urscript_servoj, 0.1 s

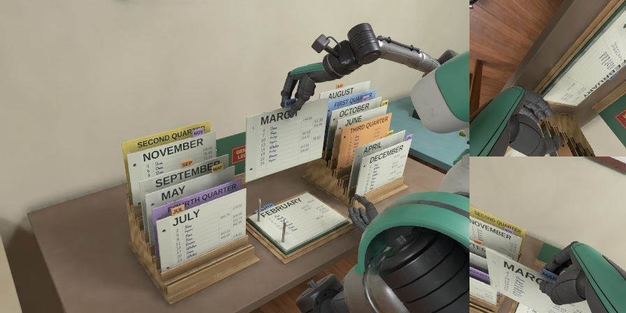R joints 115 46 -77 119 73 -88 91, 477 -69 383, 15 29 -95, 97 -23 8, 0, tips 14 41 124, 21 54 124, 5 53 124, -10 42 56, -22 42 51. L joints 40 -8 -92 96 -22 -83 -109, 350 -248 85, 90 -43 11, -11 2 99, 33, tips 15 -22 124, 21 -69 125, 4 -72 125, -12 -72 122, -27 -74 109. Torso joints 258. Base. Camera -27 659 738, 60 -64 -48, -72 -69 2
servoj([2.0038, 0.8070, -1.3352, 2.0692, 1.2746, -1.5446, 1.5854]) # right
rq_move(255) # right
set_thumb([0.014, 0.041, 0.124]) # right
set_index([0.021, 0.054, 0.124]) # right
set_middle([0.005, 0.053, 0.124]) # right
set_ring([-0.010, 0.042, 0.056]) # right
set_little([-0.022, 0.042, 0.051]) # right
servoj([0.6918, -0.1418, -1.6093, 1.6757, -0.3921, -1.4464, -1.8947]) # left
rq_move(167) # left
set_thumb([0.015, -0.022, 0.124]) # left
set_index([0.021, -0.069, 0.125]) # left
set_middle([0.004, -0.072, 0.125]) # left
set_ring([-0.012, -0.072, 0.122]) # left
set_little([-0.027, -0.074, 0.109]) # left
set_torso([0.258])
set_base([0.000, 0.000, 0.0000])

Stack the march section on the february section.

servoj([1.9992, 0.8788, -1.2951, 1.9681, 1.4316, -1.5672, 1.4374]) # right
set_thumb([0.016, 0.070, 0.110]) # right
set_index([0.020, 0.040, 0.118]) # right
set_middle([0.005, 0.041, 0.118]) # right
set_ring([-0.011, 0.043, 0.056]) # right
set_little([-0.021, 0.042, 0.051]) # right
servoj([0.6804, -0.0912, -1.6146, 1.7192, -0.5686, -1.4215, -1.8975]) # left
rq_move(165) # left
set_thumb([0.015, -0.023, 0.124]) # left
set_index([0.021, -0.071, 0.126]) # left
set_ring([-0.013, -0.072, 0.122]) # left
set_base([0.000, 0.000, -0.0001])
